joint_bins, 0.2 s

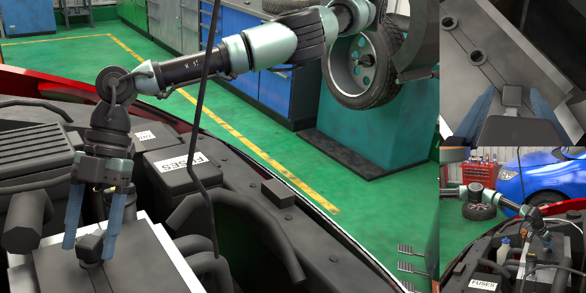R joints 12 91 107 51 107 64 109, 638 -340 131, 51 -2 -86, -2 -100 1, 56. Torso joints 717. Camera 1077 -3 570, -85 -26 -46, -29 96 1

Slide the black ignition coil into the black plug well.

127 128 128 129 128 128 127 180 128
